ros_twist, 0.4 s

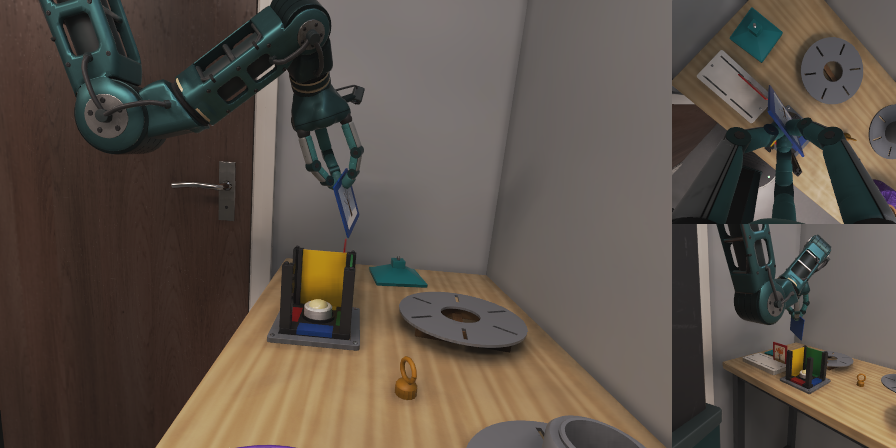R 485 0 227, 38 5 -92, -8 -99 -9, 0, tips 0 -6 151, 9 5 152, -6 3 152. Base. Camera 302 -603 275, 29 94 -19, 96 -28 7

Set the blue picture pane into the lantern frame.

twist: {linear: {x: -0.056, y: -0.112, z: -0.001}, angular: {x: 0.31, y: 0.71, z: -1.65}}
gripper: {position: 0.019}
thumb: {thumb_x: 0.000, thumb_y: 0.000, thumb_z: 0.000}
index: {index_x: 0.000, index_y: 0.000, index_z: 0.000}
middle: {middle_x: 0.000, middle_y: 0.000, middle_z: 0.000}
cmd_vel: {linear: {x: 0.000, y: 0.000}, angular: {z: 0.000}}
